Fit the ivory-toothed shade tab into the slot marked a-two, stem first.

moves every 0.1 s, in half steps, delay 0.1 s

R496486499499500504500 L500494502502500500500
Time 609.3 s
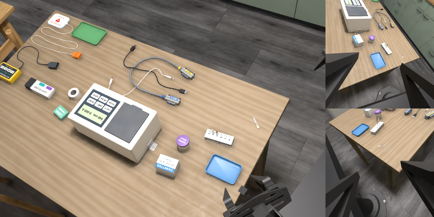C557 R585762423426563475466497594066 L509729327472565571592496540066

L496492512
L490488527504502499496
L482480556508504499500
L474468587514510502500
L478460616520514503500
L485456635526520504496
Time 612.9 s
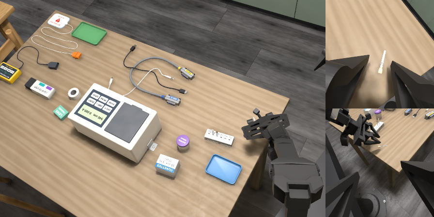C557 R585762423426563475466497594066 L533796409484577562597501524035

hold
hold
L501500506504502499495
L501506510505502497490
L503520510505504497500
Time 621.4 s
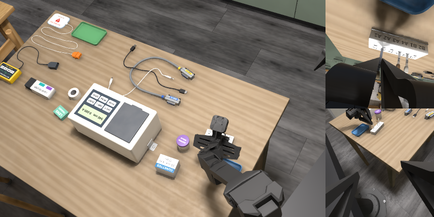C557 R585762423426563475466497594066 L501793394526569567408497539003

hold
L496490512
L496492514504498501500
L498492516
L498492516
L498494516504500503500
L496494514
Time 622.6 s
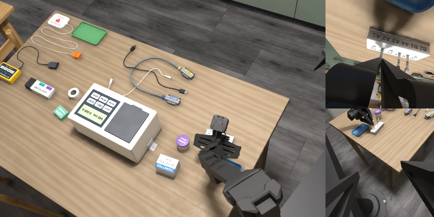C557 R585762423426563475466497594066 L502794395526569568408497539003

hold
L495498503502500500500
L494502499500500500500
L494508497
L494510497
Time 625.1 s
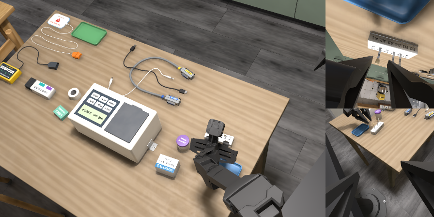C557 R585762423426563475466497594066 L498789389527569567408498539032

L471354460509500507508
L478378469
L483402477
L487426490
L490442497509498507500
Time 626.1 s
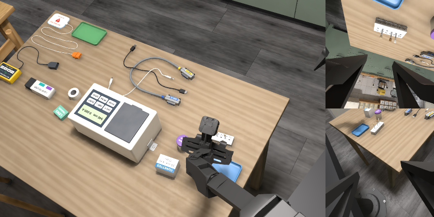C557 R585762423426563475466497594066 L494769381526568568408496538041

hold
hold
hold
hold
hold
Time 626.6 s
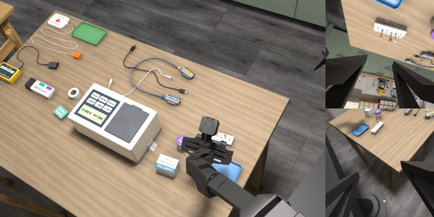C557 R585762423426563475466497594066 L494769381526568568408496538041

done
